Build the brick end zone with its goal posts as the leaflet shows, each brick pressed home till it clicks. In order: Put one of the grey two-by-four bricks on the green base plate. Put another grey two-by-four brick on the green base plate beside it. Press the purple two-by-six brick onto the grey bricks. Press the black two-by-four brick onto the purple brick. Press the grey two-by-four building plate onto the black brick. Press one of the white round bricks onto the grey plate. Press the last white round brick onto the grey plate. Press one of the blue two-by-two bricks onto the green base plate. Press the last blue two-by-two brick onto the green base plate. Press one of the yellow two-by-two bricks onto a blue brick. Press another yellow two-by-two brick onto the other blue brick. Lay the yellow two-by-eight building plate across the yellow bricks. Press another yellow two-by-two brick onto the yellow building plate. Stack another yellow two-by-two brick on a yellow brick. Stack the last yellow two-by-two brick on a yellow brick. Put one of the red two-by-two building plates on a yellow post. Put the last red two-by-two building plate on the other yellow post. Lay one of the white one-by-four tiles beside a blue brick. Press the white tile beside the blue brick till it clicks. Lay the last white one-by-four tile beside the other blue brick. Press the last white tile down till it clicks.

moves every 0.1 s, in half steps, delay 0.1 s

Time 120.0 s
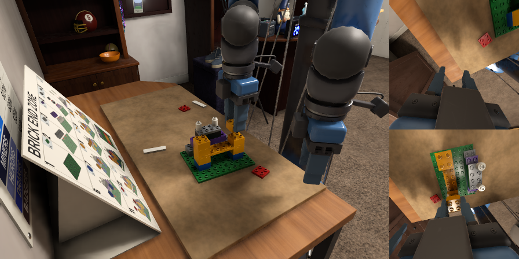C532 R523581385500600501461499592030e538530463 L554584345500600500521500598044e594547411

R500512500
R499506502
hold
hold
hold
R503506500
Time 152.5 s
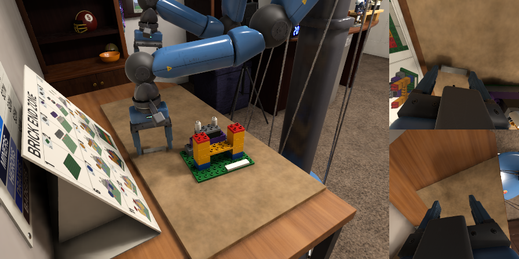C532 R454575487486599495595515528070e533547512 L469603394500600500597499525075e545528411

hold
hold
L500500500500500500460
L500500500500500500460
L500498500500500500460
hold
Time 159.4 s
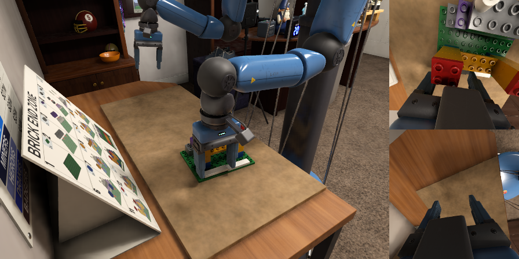C532 R454575487486599495595515528070e533547512 L510600367500600500592500539064e578544409

hold
hold
L500500500
L500506500
L500510500
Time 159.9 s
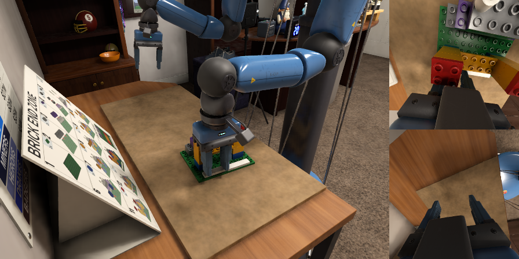C532 R454575487486599495595515528070e533547512 L510600367500600500592500539036e578544409

L500514500
L502516501
L502520501
L502524501
L502522501
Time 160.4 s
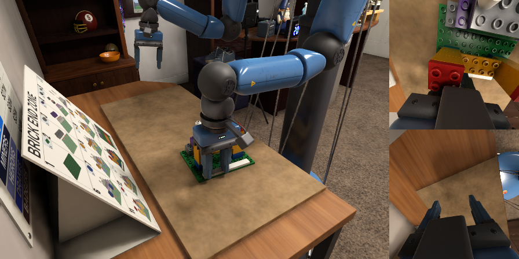C532 R454575488485599495595515528070e533547512 L510602367500600500592501539036e578544409

hold
hold
L505496496501494498500
L510472490500488500534
L514456476499480502500
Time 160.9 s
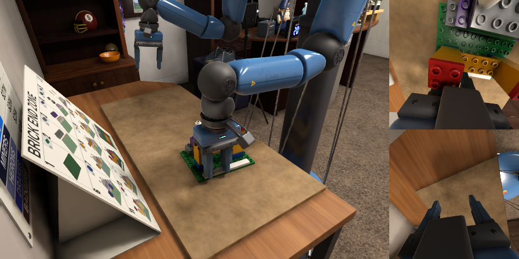C532 R454575488486599495595515528070e533547512 L511602367500600500591499541036e578544409

L523454467500472500500
L527458461500466500500
L530464457500466500500
L531468456500466500500
L530470453500464500500
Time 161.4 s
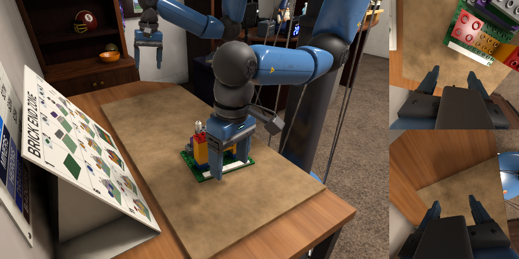C532 R454575488486599495595515528070e533547512 L518590357500600500575500566070e579544406

L533472452500464500500
L533472452500466497500
L533472452500466497500
L533472452500464500500
L533474452500464500500
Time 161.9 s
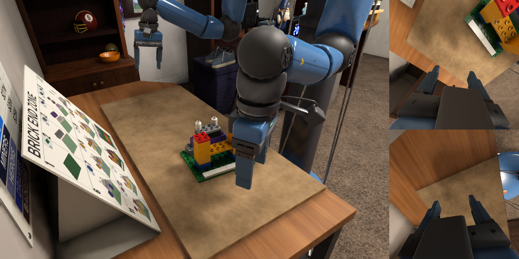C532 R454575487486599495595515528070e533547512 L527582344500600500549500587070e580543401

L533474452500466500500
L531478456500468500500
L529480459500470500500
L524484466498476499500
L519490472498482499500
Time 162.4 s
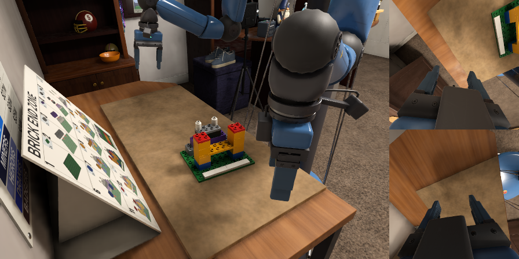C532 R454575487486599495595515528070e533547512 L535576331500600500520500598070e580541394

L514498480500490500500
L509500487
hold
L501500498
hold
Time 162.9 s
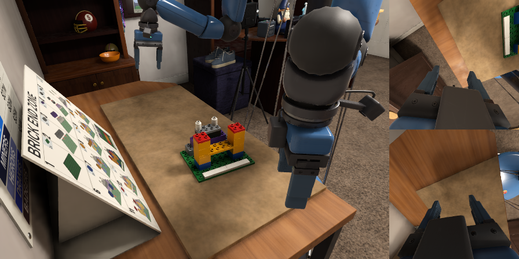C532 R454575487486599495595515528070e533547512 L538575327500600500514500599070e580540391

hold
hold
hold
hold
hold
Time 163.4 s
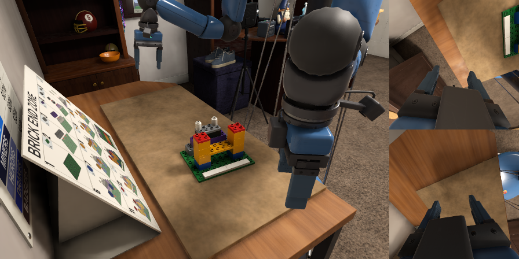C532 R454575487486599495595515528070e533547512 L538575327500600500514500599070e580540391

hold
hold
hold
hold
hold
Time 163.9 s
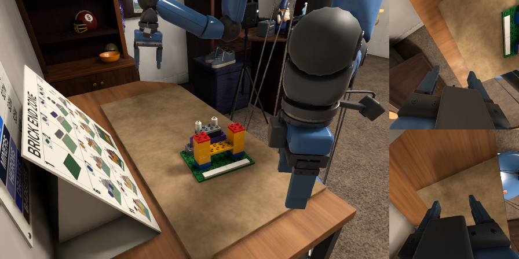C532 R454575487486599495595515528070e533547512 L538575327500600500514500599070e580540391

done
